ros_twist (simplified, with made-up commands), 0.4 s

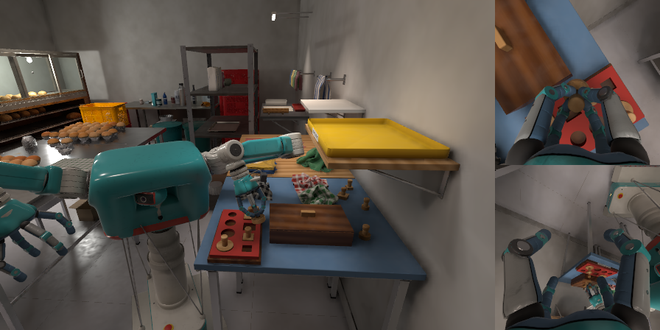R 497 -239 210, 6 41 -91, -72 65 24, 100, tips 0 -57 123, 56 0 123, 0 56 123, -56 0 123. L 422 284 115, 41 23 -88, 89 -32 32, 13, tips 0 11 122, 12 0 122, 0 -15 122, -13 0 122. Base. Camera 1055 -24 567, -85 37 -38, 41 91 -2

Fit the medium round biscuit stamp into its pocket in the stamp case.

right_twist: {linear: {x: 0.000, y: 0.000, z: 0.000}, angular: {x: 0.00, y: 0.00, z: 0.00}}
right_gripper: {position: 0.100}
right_thumb: {thumb_x: 0.000, thumb_y: 0.000, thumb_z: 0.000}
right_index: {index_x: 0.000, index_y: 0.000, index_z: 0.000}
right_middle: {middle_x: 0.000, middle_y: 0.000, middle_z: 0.000}
right_ring: {ring_x: 0.000, ring_y: 0.000, ring_z: 0.000}
left_twist: {linear: {x: -0.096, y: -0.166, z: -0.031}, angular: {x: -0.18, y: 0.34, z: -0.10}}
left_gripper: {position: 0.000}
left_thumb: {thumb_x: 0.000, thumb_y: 0.000, thumb_z: 0.000}
left_index: {index_x: 0.000, index_y: 0.000, index_z: 0.000}
left_middle: {middle_x: 0.000, middle_y: 0.000, middle_z: 0.000}
left_ring: {ring_x: 0.000, ring_y: 0.000, ring_z: 0.000}
cmd_vel: {linear: {x: 0.000, y: 0.000}, angular: {z: 0.000}}
